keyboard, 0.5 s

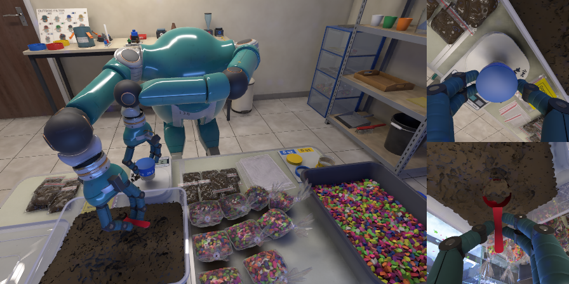R -187 429 317, 28 96 -6, 39 -5 92, 8, tips 0 -13 144, 12 13 147, -12 13 146. L -221 456 548, 0 100 0, -57 0 -82, 53, tips 0 35 145, 12 -35 147, -12 -36 147. Base. Camera 576, 0 56 83, 100 1 0

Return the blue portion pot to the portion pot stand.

R> x8 L> d5 r10 w1 x15
